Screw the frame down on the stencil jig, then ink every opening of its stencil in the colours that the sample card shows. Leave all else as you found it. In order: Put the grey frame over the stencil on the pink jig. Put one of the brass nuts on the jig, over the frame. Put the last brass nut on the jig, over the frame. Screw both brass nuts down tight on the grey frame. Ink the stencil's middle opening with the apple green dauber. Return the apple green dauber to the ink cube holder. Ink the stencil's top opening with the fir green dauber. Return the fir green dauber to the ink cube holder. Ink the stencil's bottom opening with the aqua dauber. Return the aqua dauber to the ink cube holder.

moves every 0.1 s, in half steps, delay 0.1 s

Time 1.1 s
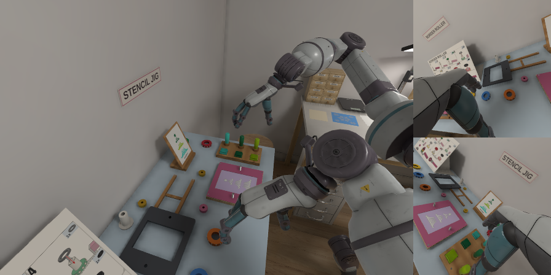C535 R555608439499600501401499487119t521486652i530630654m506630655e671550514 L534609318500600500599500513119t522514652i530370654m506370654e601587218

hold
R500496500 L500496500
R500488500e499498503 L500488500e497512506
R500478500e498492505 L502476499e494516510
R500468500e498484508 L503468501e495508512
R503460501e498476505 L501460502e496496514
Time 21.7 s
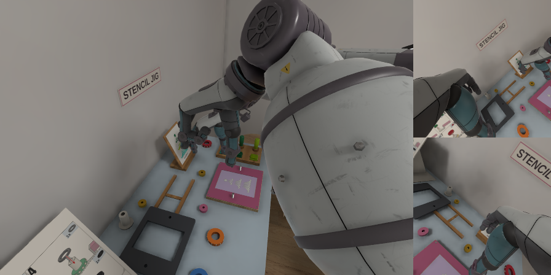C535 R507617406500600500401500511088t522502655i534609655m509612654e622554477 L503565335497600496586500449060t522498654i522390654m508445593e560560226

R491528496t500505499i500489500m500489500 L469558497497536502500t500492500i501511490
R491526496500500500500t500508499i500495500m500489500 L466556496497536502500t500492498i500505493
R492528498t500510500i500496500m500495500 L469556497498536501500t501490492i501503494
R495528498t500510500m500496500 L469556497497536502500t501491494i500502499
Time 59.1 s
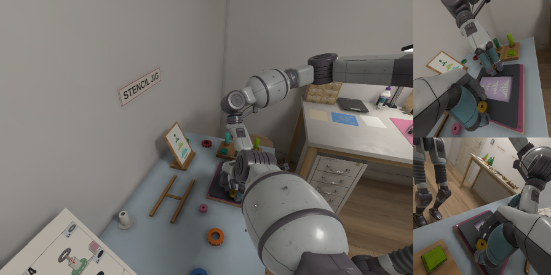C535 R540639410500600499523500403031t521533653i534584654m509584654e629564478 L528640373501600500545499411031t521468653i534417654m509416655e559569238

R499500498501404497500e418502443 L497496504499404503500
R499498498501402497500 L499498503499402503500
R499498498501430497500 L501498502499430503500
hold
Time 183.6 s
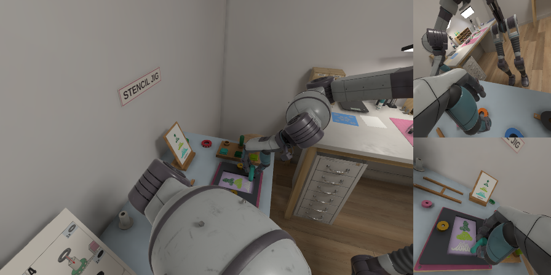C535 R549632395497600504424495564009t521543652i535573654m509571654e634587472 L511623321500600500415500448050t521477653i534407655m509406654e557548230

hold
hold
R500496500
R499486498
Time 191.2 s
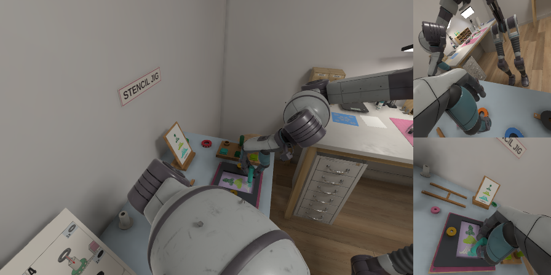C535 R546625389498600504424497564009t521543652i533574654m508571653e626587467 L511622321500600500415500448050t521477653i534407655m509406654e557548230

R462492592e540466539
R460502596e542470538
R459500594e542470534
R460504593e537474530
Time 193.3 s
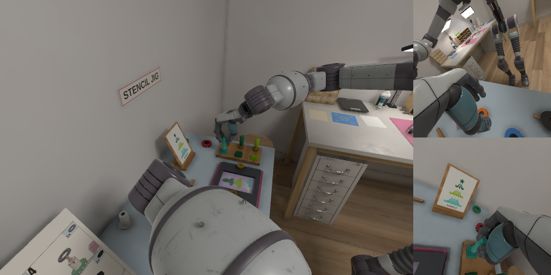C535 R525629439498600504424496564009t520543652i533573654m508571653e644574482 L511623321500600500415500448050t521477653i534407655m509406654e557548230

R501484497
R506470483
R514464460
R524472432e479502491
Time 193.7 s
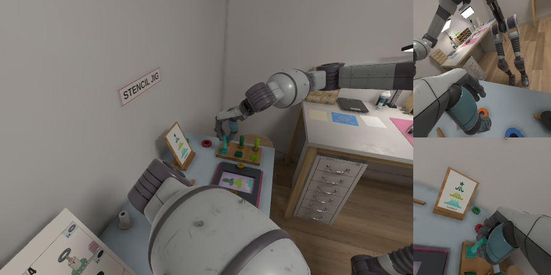C535 R526624437498600504424496564009t520543652i533573654m508571653e644574482 L511622321500600500415500448050t521477653i534407655m509406654e557548230

R532490413e472510483
R534498405t503521493m500494498e468520479
R535498403e462524473
R537500402e460528470
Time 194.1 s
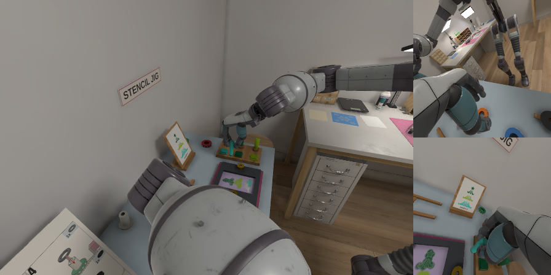C535 R532622419498600504424496564009t520543652i533573654m508571654e639575480 L511622321500600500415500448050t521477653i534407655m509406654e557548230

R535496403e457526464
R535496403e452528460
R536500404t503520493e452530458
R530514414e458534457
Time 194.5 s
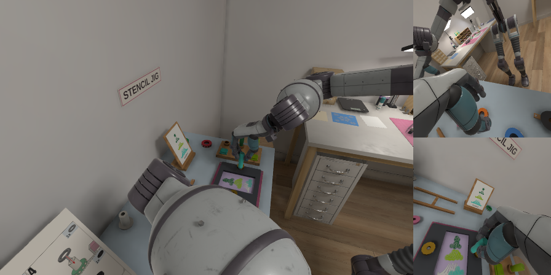C535 R540621399498600504424496564009t520543652i533573654m508571654e631581473 L511622321500600500415500448050t521477653i534407655m509406654e557548230

R524526432e470532462
R516540459e486528476
R507542484e500522488
R502530499e505512497
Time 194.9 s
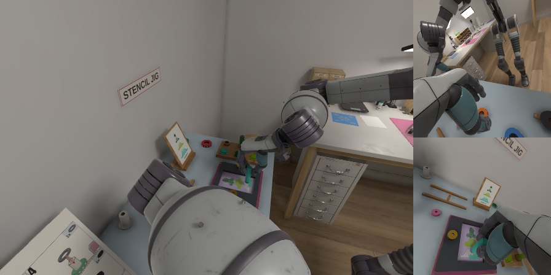C535 R544627387498600504424496564009t520543652i533573654m508571654e625587466 L511623321500600500415500448050t521477653i534407655m509406654e557548230

Re503502498
hold
hold
R499508498502500499500
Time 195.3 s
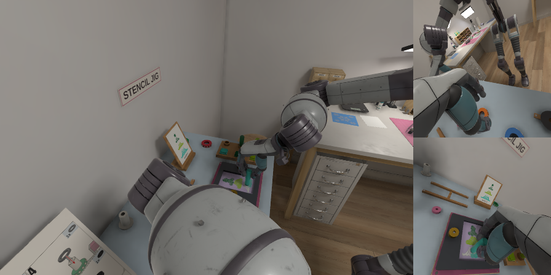C535 R544630387499600504424497564009t520543652i533573654m508571654e625589465 L511622321500600500415500448050t521477653i534407655m509406654e557547230

R499512498503500496500
R499514498
R500512500
hold
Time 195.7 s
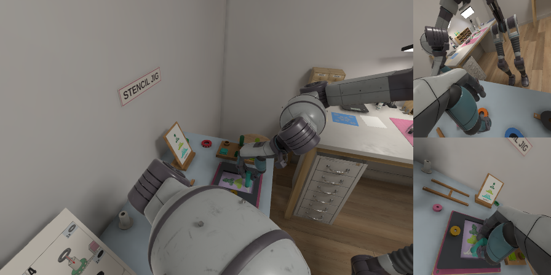C535 R543632387500600505424497564009t520543652i533573654m508571654e625590464 L511623321500600500415500448050t521477653i534407655m509406654e557548230

hold
R500500500
R498496501
R498500501
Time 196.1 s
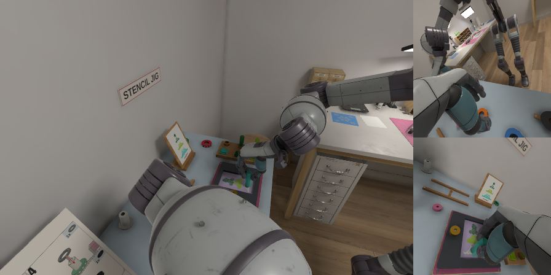C535 R544632387500600505424497564009t520543652i533573654m508571654e625590464 L511622321500600500415500448050t521477653i534407655m509406654e557548230

R500508500t504519493
hold
hold
R500496500t504521493
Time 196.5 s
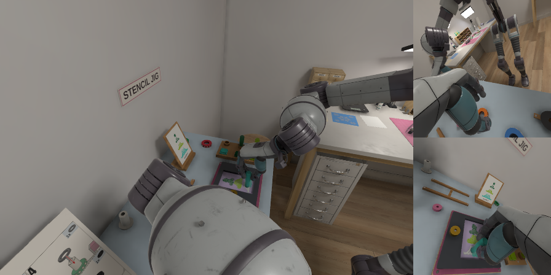C535 R544632387500600505424497564009t520543652i533573654m508571654e625590464 L511622321500600500415500448050t521477653i534407655m509406654e557548230

R499486503
R501486511
R505492518
R506504515
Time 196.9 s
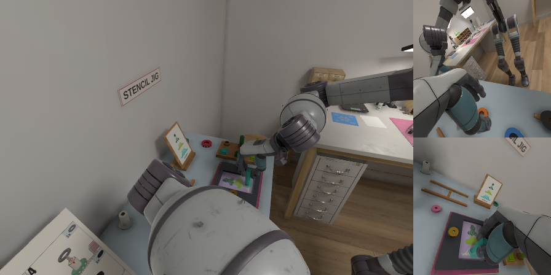C535 R544630388500600505424497564009t520543652i533573654m508571654e625589465 L511623321500600500415500448050t521477653i534407655m509406654e557548230

R503510505
R500514500e501500502
R499512498e498498501
hold
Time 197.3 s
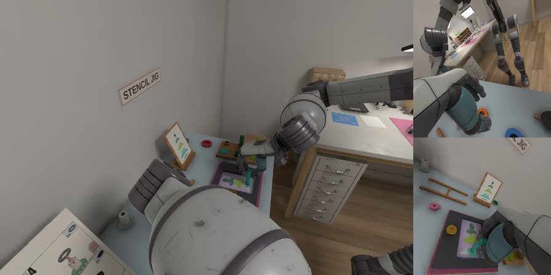C535 R544632390500600505424497564009t520543652i533573654m508571654e627589466 L511622321500600500415500448050t521477653i534407655m509406654e557548230

hold
R501500502
R501496502
R498500501
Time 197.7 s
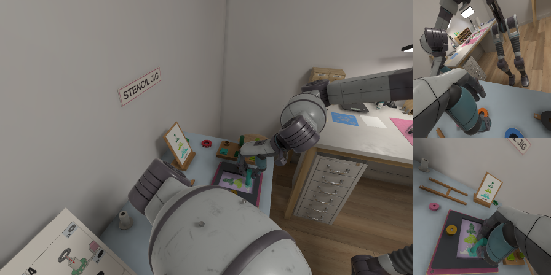C535 R545632390500600505424497564009t520543652i533573654m508571654e627589466 L511622321500600500415500448050t521477653i534407655m509406654e557548230

R500506500
R500508500
R502504499
R500496500
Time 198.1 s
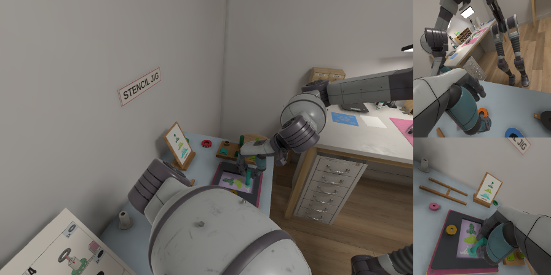C535 R544632390500600505424497564009t520543652i533573654m508571654e627589466 L511622321500600500415500448050t521477653i534407655m509406654e557548230

R498488501
R491488508
R487492514
R491502512
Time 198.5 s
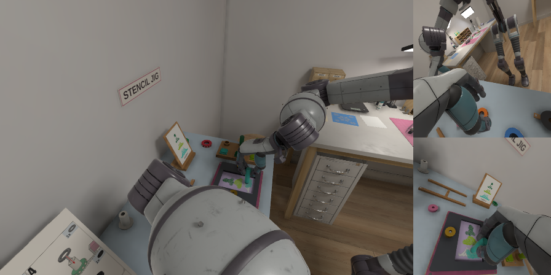C535 R543630391500600505424497564009t520543652i533573654m508571654e627588467 L511622321500600500415500448050t521477653i534407655m509406654e557548230

R496510505
R500514500
R500514500
hold
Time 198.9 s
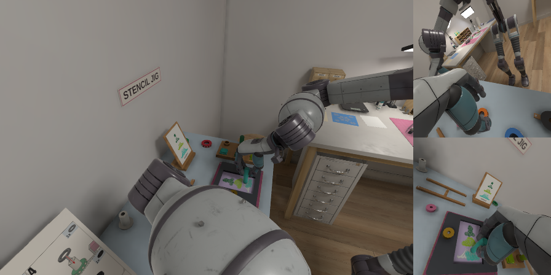C535 R543632392500600505424497564009t520543652i533573654m508571654e627588467 L511622321500600500415500448050t521477653i534407655m509406654e557548230

hold
R500500500
R500496500
R499500498
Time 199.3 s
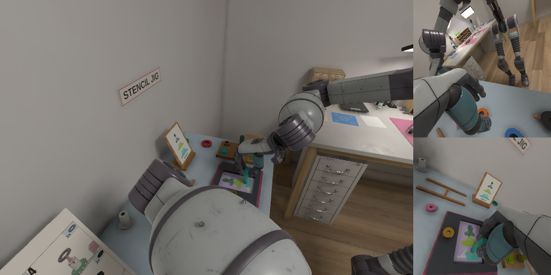C535 R543632392500600505424497564009t520543652i533573654m508571654e627589467 L511623321500600500415500448050t521477653i534407655m509406654e557548230

R499506498
R502508499
R503504501
R500496500
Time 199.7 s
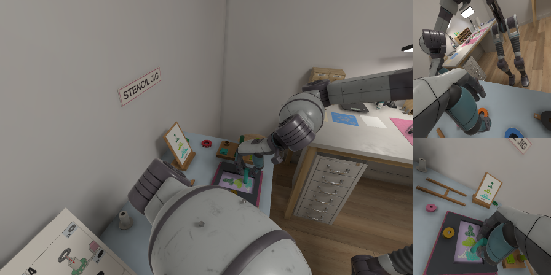C535 R543632392500600505424497564009t520543652i533573654m508571654e627589467 L511622321500600500415500448050t521477653i534407655m509406654e557548230

R497488499e494490501
R494486490e485492494
R495492482
R496504484
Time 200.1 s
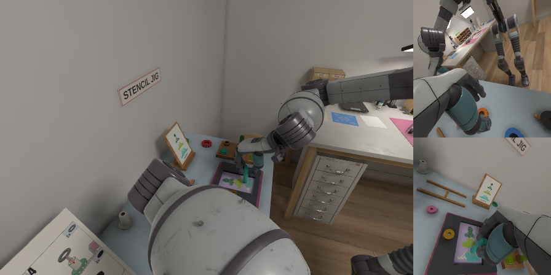C535 R542630390500600505424497564009t520543652i533573654m508571654e626588467 L511622321500600500415500448050t521477653i534407655m509406654e557548230

R497510495
R500514500
R501512502
R500506500
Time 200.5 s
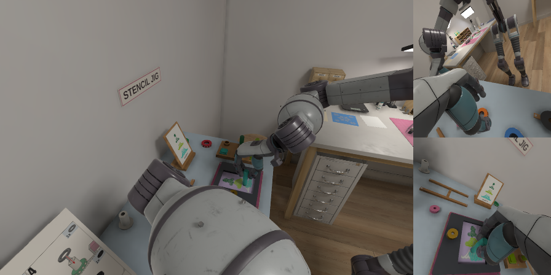C535 R542632389500600505424497564009t520543652i533573654m508571654e625589465 L511622321500600500415500448050t521477653i534407655m509406654e557548230

hold
R499500498
R500496500
R500500500
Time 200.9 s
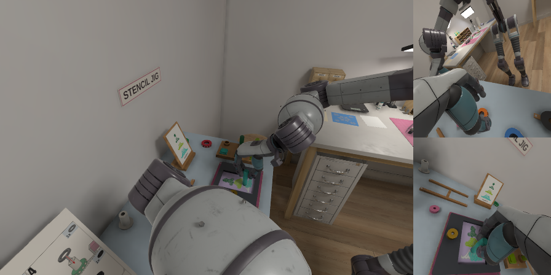C535 R541632389500600505424497564009t520543652i533573654m508571654e625589465 L511623321500600500415500448050t521477653i534407655m509406654e557548230

R502508499
R502508499
R502504499
R500496500
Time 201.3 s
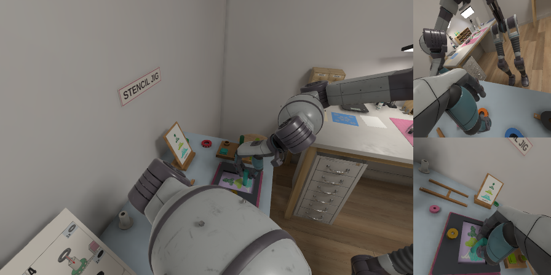C535 R542632389500600505424497564009t520543652i533573654m508571654e625589465 L511622321500600500415500448050t521477653i534407655m509406654e557548230

R499488498
R497486490
R495492482
R496504484
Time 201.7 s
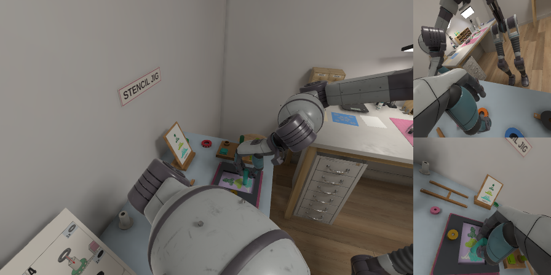C535 R541630388500600505424497564009t520543652i533573654m508571654e624589465 L511622321500600500415500448050t521477653i534407655m509406654e557548230

R497512495e495500496
R500514500
R501510502
R500506500
